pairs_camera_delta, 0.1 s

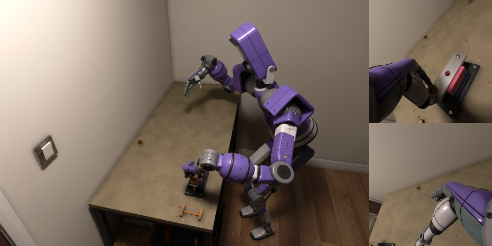R 52 -199 1564, -8 90 -42, -82 19 55, 96, tips 15 -12 123, 21 106 124, 4 106 125, -13 107 122. L 44 265 1193, 5 83 55, 72 36 -60, 11, tips 17 -28 124, 16 -65 126, 6 -45 63, -11 -43 55. Base. Camera 975, -5 -83 -56

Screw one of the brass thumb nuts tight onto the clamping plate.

R: position x=+0 y=+0 z=+0 | L: position x=+0 y=-1 z=+2 rotation rx=+0.9 ry=+16.7 rz=+11.1 grip=-11 thumb thumb_x=+2 thumb_y=-33 thumb_z=-14 index index_x=+6 index_y=+33 index_z=-16 middle middle_x=+0 middle_y=+0 middle_z=+0 ring ring_x=+0 ring_y=+0 ring_z=+0 | base forward=+0 left=+0 turn_left=+0.0
